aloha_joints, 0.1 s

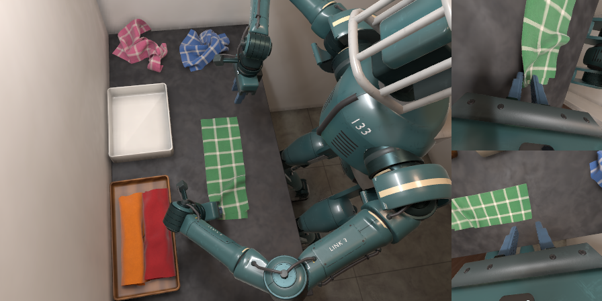R joints 99 63 -96 139 85 -85 76, 332 -209 168, 16 1 -99, 1 -100 -1, 37. L joints 81 25 -105 70 -61 84 -50, 440 110 30, -50 -21 -84, -86 5 50, 18. Torso joints 324. Camera 511 372 1063, -12 -40 -91, -99 15 6
[1.413, 0.438, -1.824, 1.221, -1.065, 1.465, -0.880, 0.16, 1.733, 1.100, -1.682, 2.432, 1.491, -1.492, 1.328, 0.33, 0.324]

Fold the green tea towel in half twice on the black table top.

[1.425, 0.434, -1.825, 1.220, -1.070, 1.469, -0.873, 0.16, 1.733, 1.100, -1.683, 2.432, 1.490, -1.491, 1.328, 0.33, 0.324]
